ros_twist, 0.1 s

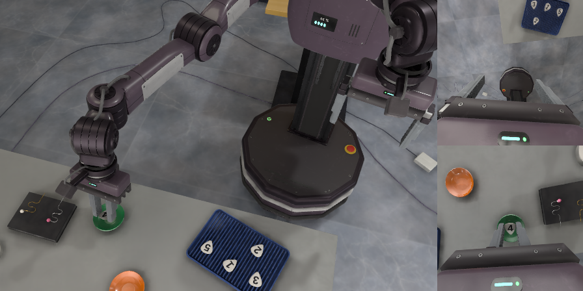R 783 -290 46, 30 3 -95, 9 -100 0, 25. L 513 141 285, 0 0 -100, 0 -100 0, 110. Camera 981 84 788, -52 -26 -82, -45 89 0

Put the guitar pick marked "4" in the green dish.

right_twist: {linear: {x: 0.000, y: 0.000, z: 0.000}, angular: {x: 0.00, y: 0.00, z: 0.00}}
right_gripper: {position: 0.023}
left_twist: {linear: {x: 0.000, y: 0.000, z: 0.000}, angular: {x: 0.00, y: 0.00, z: 0.00}}
left_gripper: {position: 0.110}
